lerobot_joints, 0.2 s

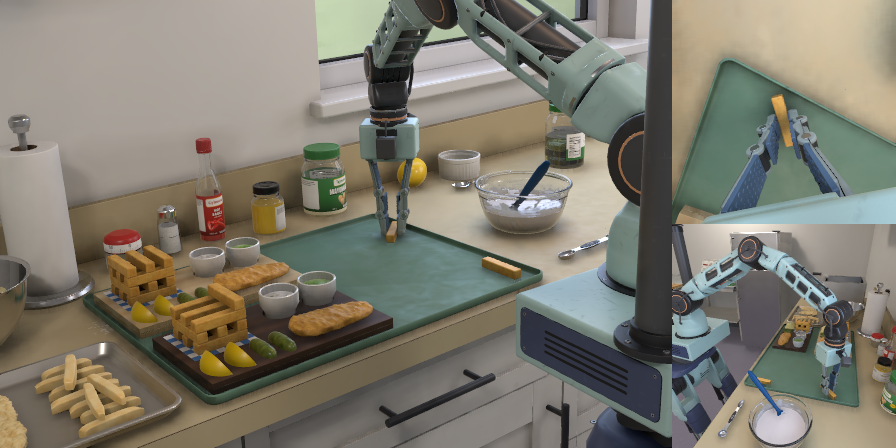R joints -13 56 -31 71 29 61 22, 647 -37 28, 0 0 -100, -67 -74 0, 15. Torso joints 411. Base. Camera -625 803 541, 82 -47 -32, -51 -86 -6
{"j1.pos": -13.4, "j2.pos": 55.9, "j3.pos": -30.6, "j4.pos": 70.7, "j5.pos": 28.9, "j6.pos": 60.7, "j7.pos": 22.2, "grip.pos": 11, "t1.pos": 410.6, "forward.pos": 0.0, "left.pos": 0.0, "turn_left.pos": 0.0}

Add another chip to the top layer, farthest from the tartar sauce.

{"j1.pos": -13.4, "j2.pos": 56.1, "j3.pos": -30.6, "j4.pos": 70.3, "j5.pos": 28.8, "j6.pos": 61.0, "j7.pos": 22.4, "grip.pos": 10, "t1.pos": 410.6, "forward.pos": 0.0, "left.pos": 0.0, "turn_left.pos": 0.0}
